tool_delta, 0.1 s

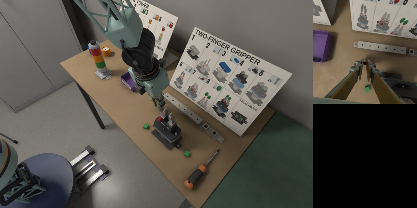R 1 632 472, 16 98 15, 69 0 -73, 12. Base. Camera 687, -1 80 60, 100 1 0

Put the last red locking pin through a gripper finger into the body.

R501500494500500500488 B500500500
